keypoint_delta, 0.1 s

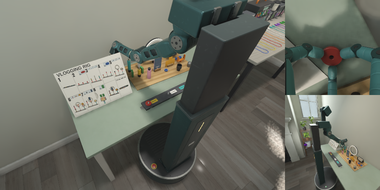R -239 836 935, -6 100 -4, 59 7 81, 35, tips 0 -27 136, 22 12 136, -21 12 136. Base. Camera 846, 0 76 65, 100 0 0

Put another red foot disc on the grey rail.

R501494500508502512491500488t500503498i496497498m502498498 B500500500
